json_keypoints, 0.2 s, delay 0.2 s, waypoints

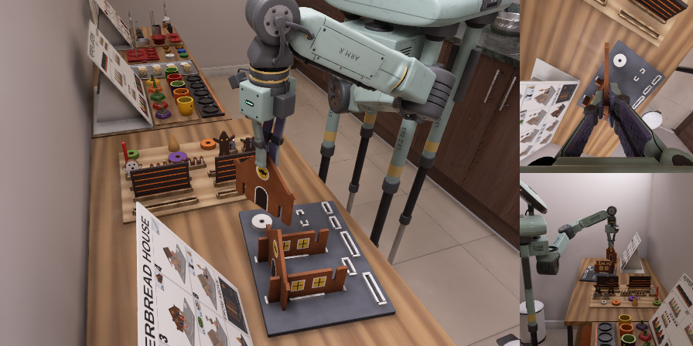R 706 165 251, 0 0 -100, -99 -10 0, 7. Base. Camera 1081 579 618, -53 -61 -59, -77 64 3
{"arm": {"points": [706.2, 165.8, 371.3, 719.6, 166.8, 251.3, 692.7, 164.0, 251.3]}, "base": [0.0, 0.0, 0.000]}

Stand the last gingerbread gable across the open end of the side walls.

{"arm": {"points": [678.1, 234.2, 390.3, 692.1, 231.6, 270.3, 664.6, 237.4, 270.3]}, "base": [0.1, -0.3, 0.000]}
